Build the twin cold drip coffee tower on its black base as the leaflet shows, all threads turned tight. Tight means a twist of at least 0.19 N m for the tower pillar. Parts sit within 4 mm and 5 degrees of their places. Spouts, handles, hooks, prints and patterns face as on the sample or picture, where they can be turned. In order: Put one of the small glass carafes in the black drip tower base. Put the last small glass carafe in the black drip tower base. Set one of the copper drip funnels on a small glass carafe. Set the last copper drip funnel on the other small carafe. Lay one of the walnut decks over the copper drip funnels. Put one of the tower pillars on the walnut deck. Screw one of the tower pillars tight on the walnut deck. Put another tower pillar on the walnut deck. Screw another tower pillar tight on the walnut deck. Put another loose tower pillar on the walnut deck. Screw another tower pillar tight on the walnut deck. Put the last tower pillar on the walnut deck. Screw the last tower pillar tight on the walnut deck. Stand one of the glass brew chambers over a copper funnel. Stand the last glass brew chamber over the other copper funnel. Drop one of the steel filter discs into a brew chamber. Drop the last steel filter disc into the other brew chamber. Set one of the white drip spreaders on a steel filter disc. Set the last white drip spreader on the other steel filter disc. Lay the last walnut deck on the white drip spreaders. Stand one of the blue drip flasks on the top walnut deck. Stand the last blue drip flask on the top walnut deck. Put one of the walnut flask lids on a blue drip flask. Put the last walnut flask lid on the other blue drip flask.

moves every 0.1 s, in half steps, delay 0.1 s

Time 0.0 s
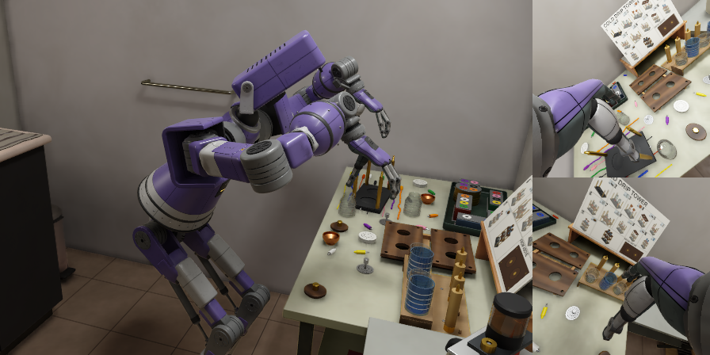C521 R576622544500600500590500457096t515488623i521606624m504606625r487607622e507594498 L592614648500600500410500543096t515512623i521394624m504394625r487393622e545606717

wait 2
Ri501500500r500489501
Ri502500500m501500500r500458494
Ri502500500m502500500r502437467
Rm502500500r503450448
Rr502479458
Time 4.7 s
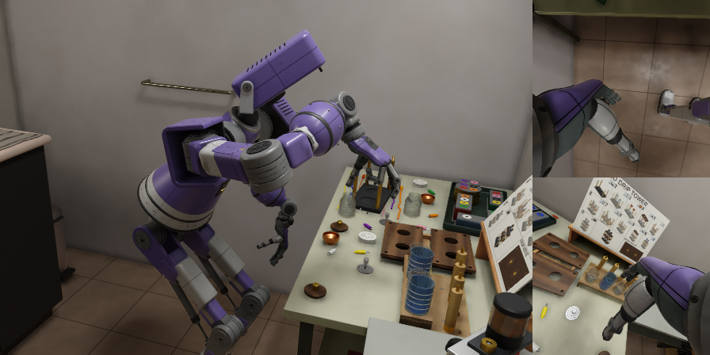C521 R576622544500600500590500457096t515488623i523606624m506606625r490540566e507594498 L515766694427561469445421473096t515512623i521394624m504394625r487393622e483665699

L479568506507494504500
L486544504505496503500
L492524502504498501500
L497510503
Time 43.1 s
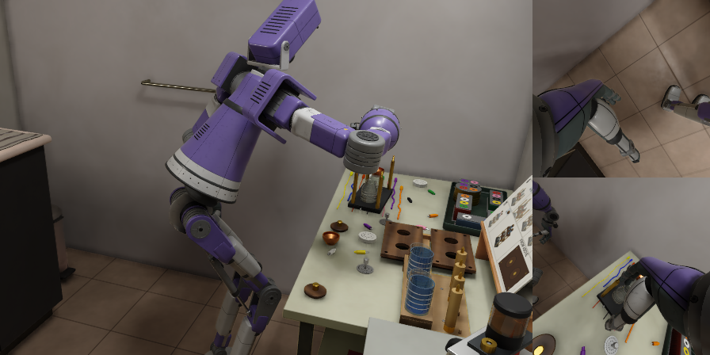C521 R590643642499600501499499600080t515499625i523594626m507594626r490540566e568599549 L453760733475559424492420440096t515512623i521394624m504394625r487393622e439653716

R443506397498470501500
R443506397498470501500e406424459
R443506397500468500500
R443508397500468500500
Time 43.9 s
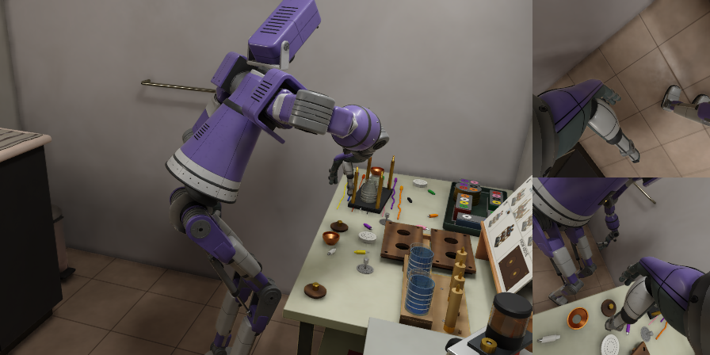C521 R567647601500600501457500590080t515499625i523594626m507594626r490540566e531571534 L453760733475560424492420440096t515512623i521394624m504394625r487393622e439653716

R483602469
R492596488498496501500
R497582497
R500558500
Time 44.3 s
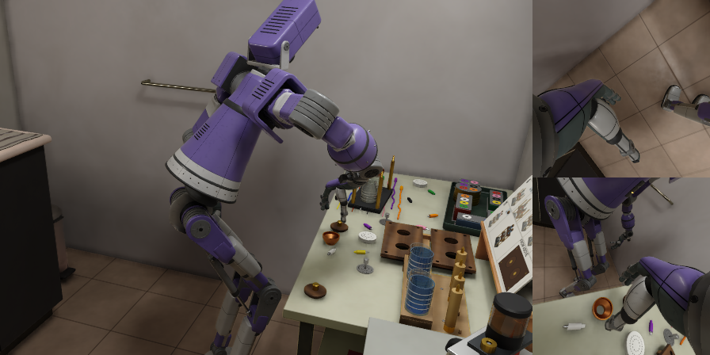C521 R563666594500600500450500587080t515499625i523594626m507594626r490540566e535574534 L453760733475560424492420440096t515512623i521394624m504394625r487393622e439653716

R500536500
R500516500
hold
hold
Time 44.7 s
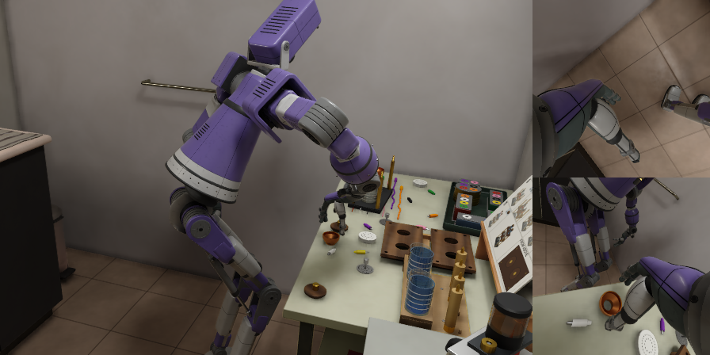C521 R563675593500600500450500587080t515499625i523594626m507594626r490540566e540578535 L453760733475560424492420440096t515512623i521394624m504394625r487393622e439653716

hold
hold
R502512501502500499500t500504500i500497500m500495500
R504524501
R502534501i500497500m500495500
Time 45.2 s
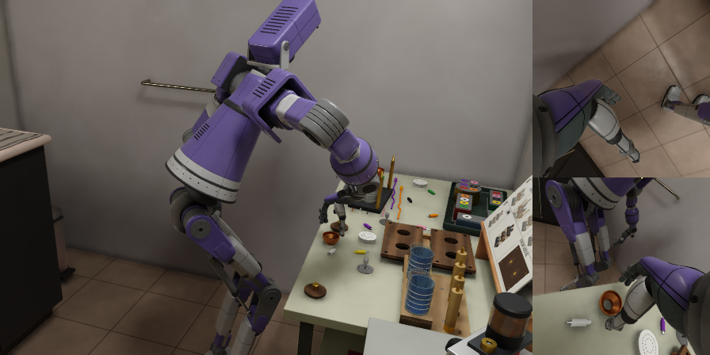C521 R563676594500600500450500587075t515501625i523592626m506591626r490540566e541579535 L453760733475560424492420440096t515512623i521394624m504394625r487393622e439653716

R500536500t499503500i500497500m500495500
R500530500t499503500i500497500m500495500
R500520500t500503500i500497500m500495500
R500510500t500503500i500497500m500495500
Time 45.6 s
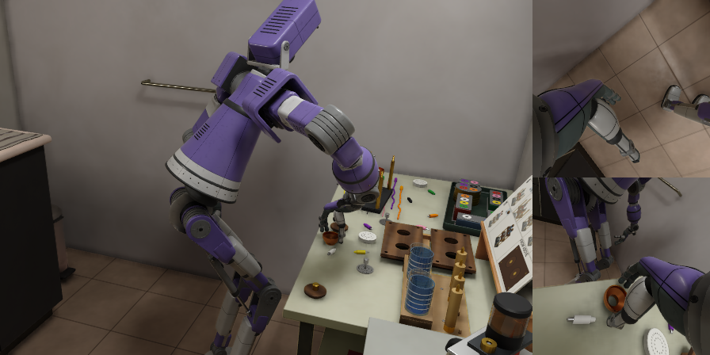C521 R563683594500600501450500587067t515505625i523588626m506585626r490540566e544583536 L453760733475560424492420440096t515512623i521394624m504394625r487393622e439653716

Rt500503500i500497500m500495500
Rt500503500i500497500m500494500
Rt500503500i500496500m500494500
Rt500503500m500494500
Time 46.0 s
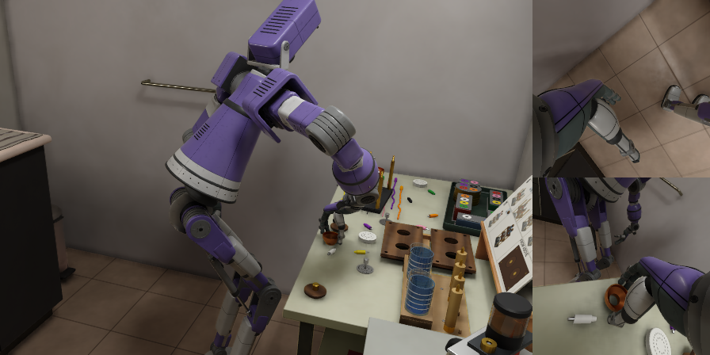C521 R563684594500600500450500587058t515509625i523585626m506578626r490540566e545583536 L453760733475560424492420440096t515512623i521394624m504394625r487393622e439653716

Rt500504500i500496500m500494500
Rt500504500i500496500m500494500
Rt500499500i500496500m500500499
Ri500495500
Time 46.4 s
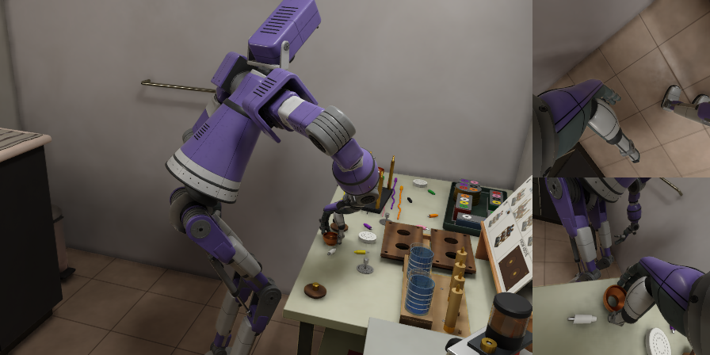C521 R563684594500600500450500587051t515511625i523580626m506573626r490540566e545583536 L453760733475560424492420440096t515512623i521394624m504394625r487393622e439653716

Ri500495500
Ri500494500
Ri500494500
Rt500504499i500498499m500499500
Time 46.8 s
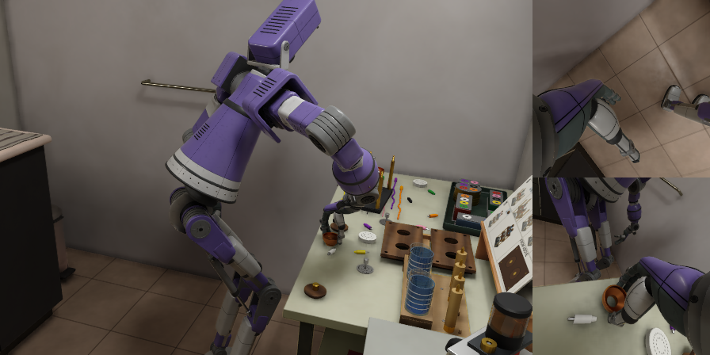C521 R563684594500600500450500587051t515509625i523574626m506574625r490540566e545583536 L453760733475560424492420440096t515512623i521394624m504394625r487393622e439653716

Rt501512499i500497499m500496499r500500499
Rt501519498i500494498m500493498r500500497
Rt501518498i499490498m500493498
Rt502518498i499487498m500492499r500500497
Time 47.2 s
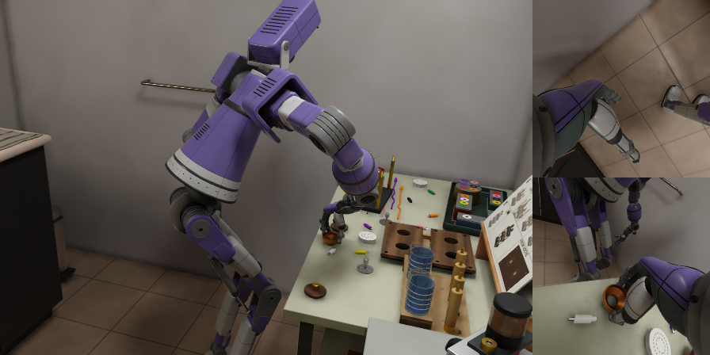C521 R563684594500600500450500587046t515513624i524575625m506572624r490540565e545583536 L453760733475560424492420440096t515512623i521394624m504394625r487393622e439653716

Rr500500497
hold
Rr500500497
R500494500
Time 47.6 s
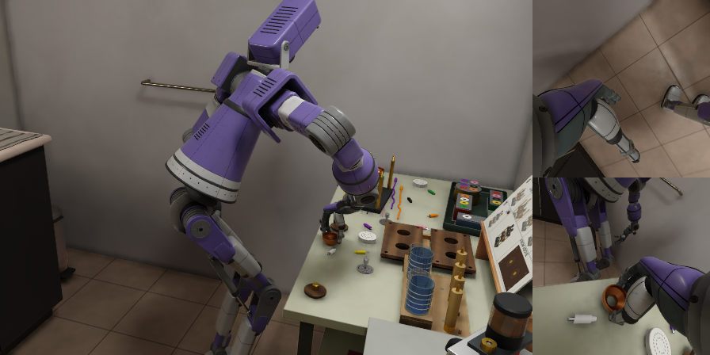C521 R563684594500600500450500587045t515512624i524574626m507570625r490540560e545583536 L453760733475560424492420440096t515512623i521394624m504394625r487393622e439653716

R500490500m499494498r500501497
R500484500
R501476504
R507460511500502500500r500501499
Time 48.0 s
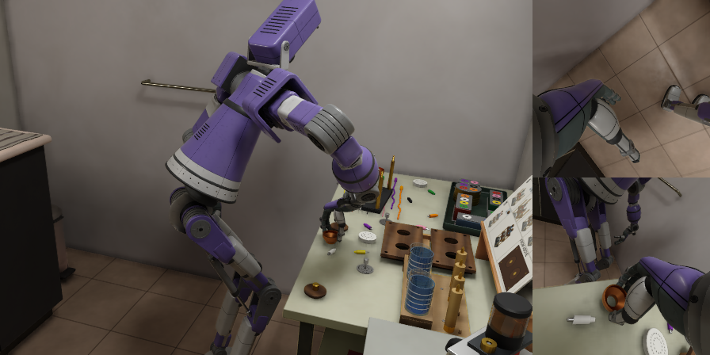C521 R563681594500600500450500587045t515512624i524574626m506570625r490541557e544582536 L453760733475560424492420440096t515512623i521394624m504394625r487393622e439653716

R513448524500504500500
R525442545500510500500
R537446567500512500500t503519498r500501499
R547450581501514502500
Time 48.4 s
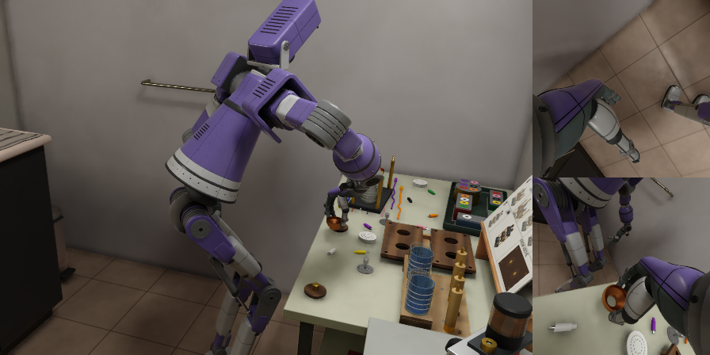C521 R566672599500600500453500588045t515512624i524574626m506570625r490542557e542579535 L453760733475560424492420440096t515512623i521394624m504394625r487393622e439653716

R550454584501516502500
R551454588500518500500
R548456586500518500500
R549454588502516499500
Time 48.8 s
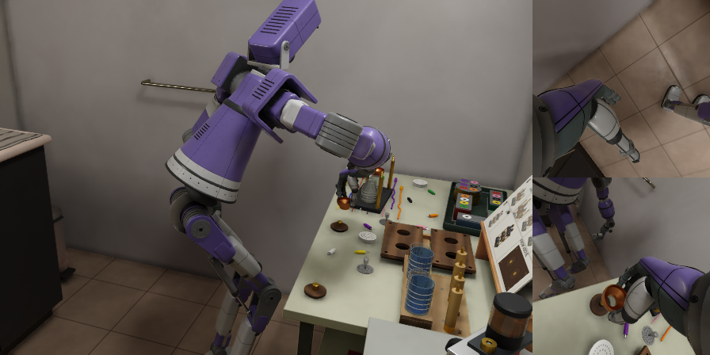C521 R577661618500600500464500593045t515513625i524574626m506570625r490543556e551586538 L453760733475560424492420440096t515512623i521394624m504394625r487393622e439653716

R548456586502516499500
R549454588500518500500e568540546
R548456586500518500500e571530555
R551454588500516500500e570530560
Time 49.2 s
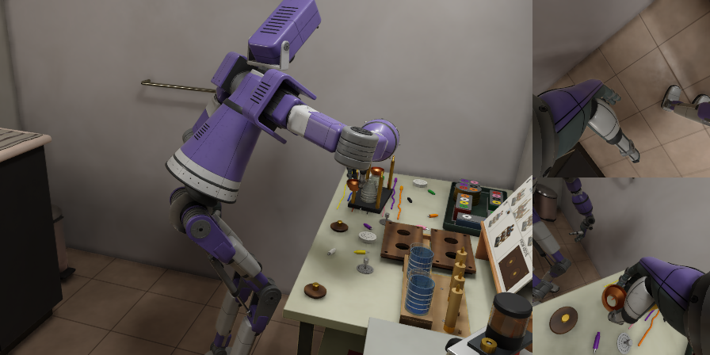C521 R587652636499600500476500597045t516513625i524574626m506570625r490543556e564596545 L453760733475560424492420440096t515512623i521394624m504394625r487393622e439653716

R548456586500516500500e567524565
R549454588502518499500t501518498i498487498m501494498
R548456586501518498500
R549464590500516500500
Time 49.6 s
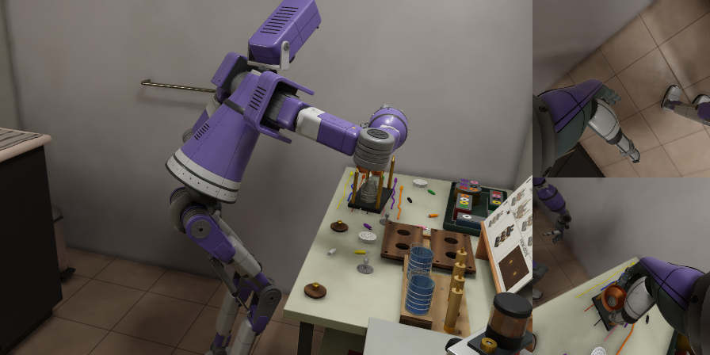C521 R597642654499600500488500599045t515512625i524574626m506570625r490543556e578601559 L453760733475560424492420440096t515512623i521394624m504394625r487393622e439653716

R548482586500516500500
R540524572500514500500
R531562552501510498500
R516580527
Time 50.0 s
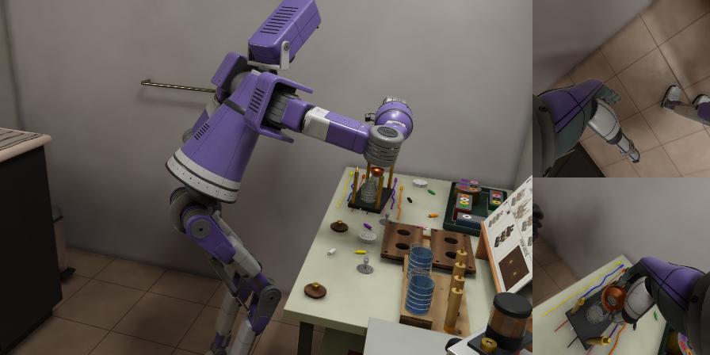C521 R606643671499600500498500600045t515512625i524573626m507570625r490543556e588604575 L453760733475560424492420440096t515512623i521394624m504394625r487393622e439653716

R506570509501502498500
R500554500e495514497
R499534498
R499516498500500500500t503519497i498488497
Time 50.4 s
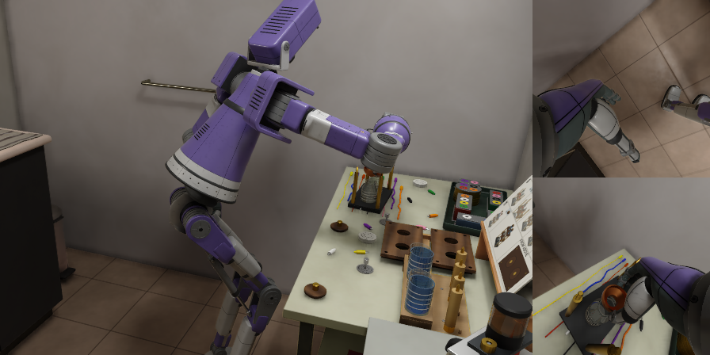C521 R608655673500600500500500600045t515512625i524573626m507570625r490543556e588609579 L453760733475560424492420440096t515512623i521394624m504394625r487393622e439653716

hold
hold
hold
hold
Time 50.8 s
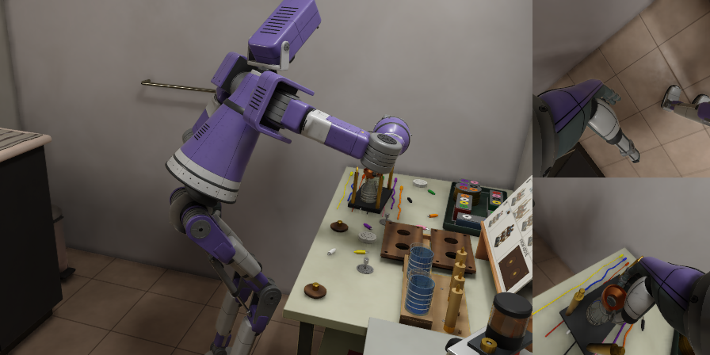C521 R608657673500600500500500600045t516512624i524574626m507570625r490543556e588610578 L453760733475560424492420440096t515512623i521394624m504394625r487393622e439653716

R504502499500500506500
R510506497501500510500
R508514498
R504518499
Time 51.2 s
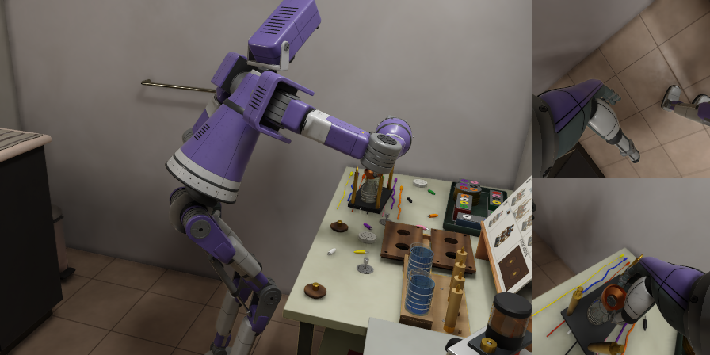C521 R609657673496600500500500600045t516512624i524574626m507570625r490543556e588610579 L453760733475560424492420440096t515512623i521394624m504394625r487393622e439653716

R500520500
R500518500
R500518500
R500514500
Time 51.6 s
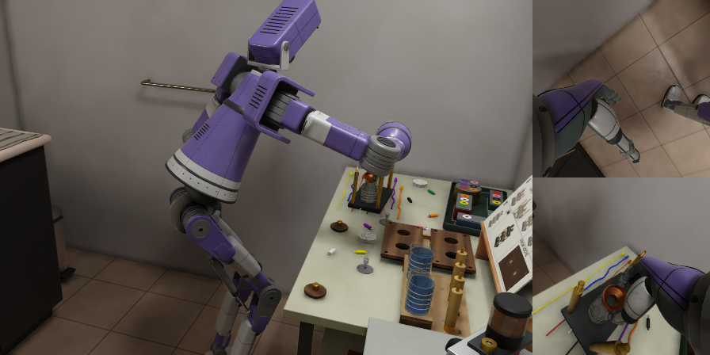C521 R609661673495600500500499600045t516512624i524574626m507570625r490543556e588612579 L453760733475560424492420440096t515512623i521394624m504394625r487393622e439653716

R500508500t501519498
hold
hold
Rt501514498i498491498m500496498
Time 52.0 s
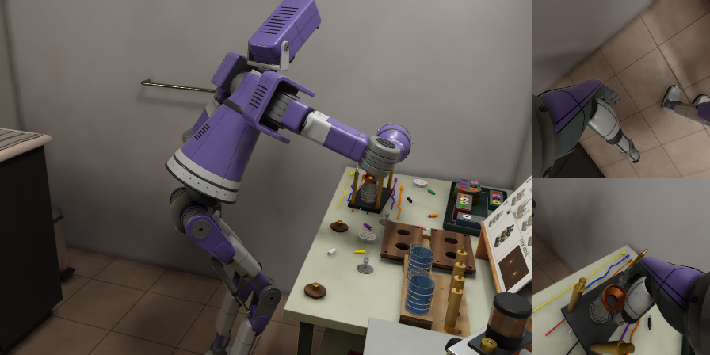C521 R609663673495600501500499600045t516512625i524574626m507570625r490543556e588613579 L453760733475560424492420440096t515512623i521394624m504394625r487393622e439653716

Rt500505500i499497500m500499500
Rt500499500i500501500m500501500
Rt500499500i500501500m500501500
Rt500499500i500502500m500502500
Rt500498500i500502500m500502500
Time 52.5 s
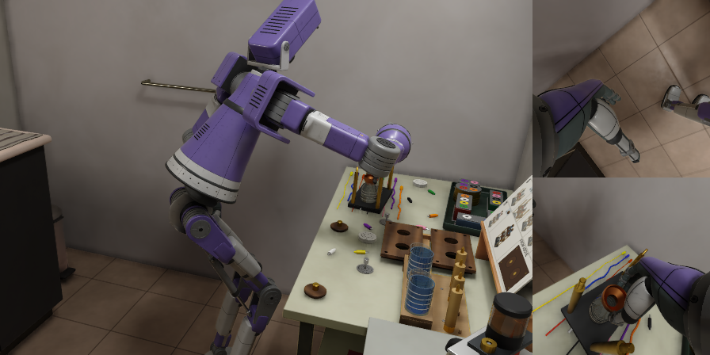C521 R609663673495600501500499600048t515510625i524575626m507571625r490543556e588613579 L453760733475560424492420440096t515512623i521394624m504394625r487393622e439653716

Rt500495500i500507500m500507500r500499502
Rt500491500i500512500m500515501r500499505
Rt500488500i500516500m500519501r500499505
Rt500490500i500513499m500516500r500499506
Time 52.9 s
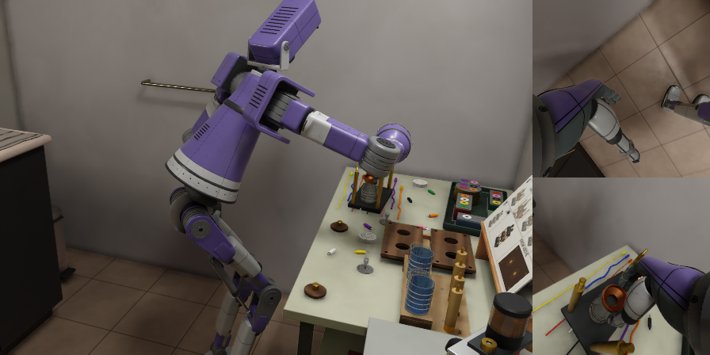C521 R609663673495600501500499600057t515507625i524580626m507576625r490542557e588613579 L453760733475560424492420440096t515512623i521394624m504394625r487393622e439653716

Rt500496499r500499505
Rt500501500r500499504
hold
Rr500500501
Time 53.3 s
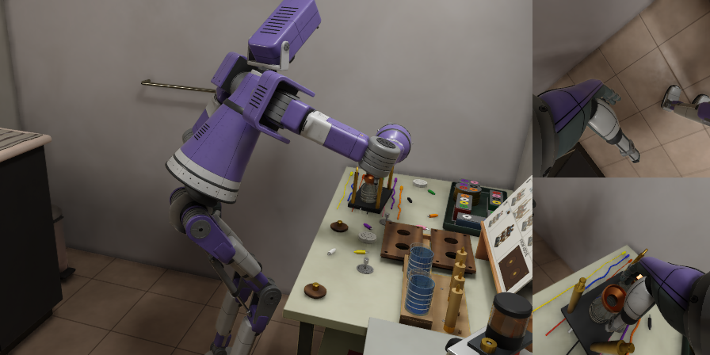C521 R609663673495600501500499600083t515497624i524596625m507595625r490540565e588613579 L453760733475560424492420440096t515512623i521394624m504394625r487393622e439653716

R500496500
R500488500
R500476500
R500458500
R502438493
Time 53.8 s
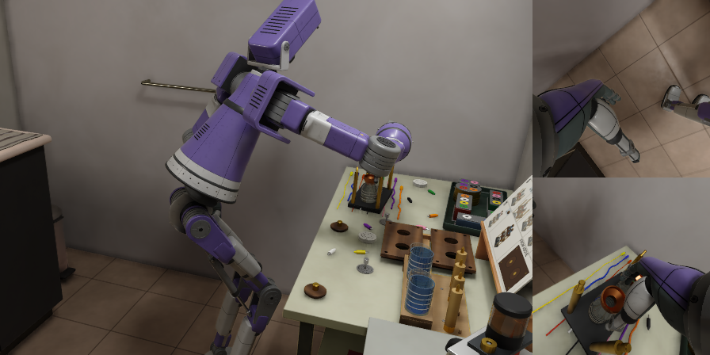C521 R609661672495600500500500600083t515498625i524596625m507595625r490540566e588612579 L453760733475560424492420440096t515512623i521394624m504394625r487393622e439653716

R514426474500502500500
R524426450500504500500
R538454426500508500500
R544490409500508500500e472478443
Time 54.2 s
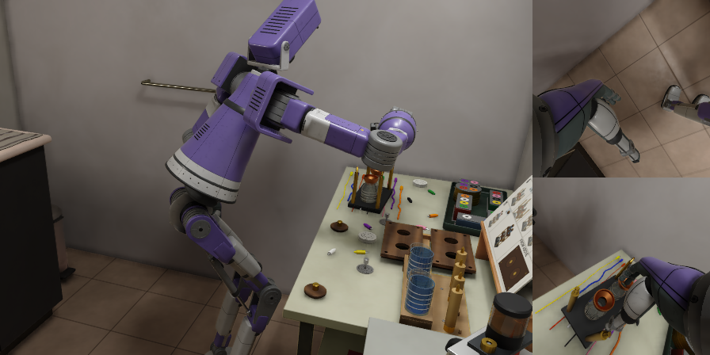C521 R611647667496600501501499600082t515498625i524596625m507595625r490540566e588606575 L453760733475559424492420440096t515512623i521394624m504394625r487393622e439653716

R550516400498510501500
R548524402499510498500
R548530402499510498500
R550528402499510498500
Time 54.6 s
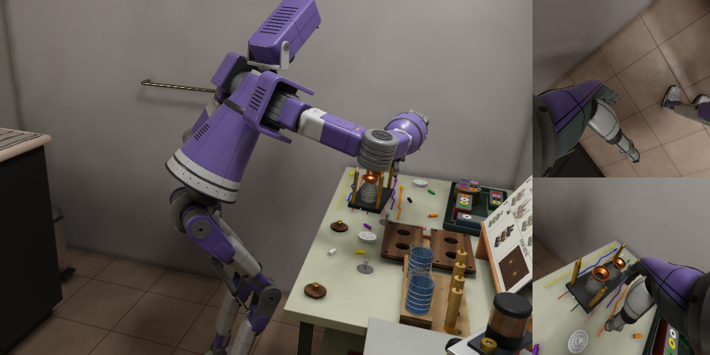C521 R621647648496600501508499600082t515498625i524596625m507595625r490540566e581603564 L453760733475560424492420440096t515512623i521394624m504394625r487393622e439653716

R549528404498508499500
R548528402498508499500
R548530402499510498500
R546528403499510498500e485492483
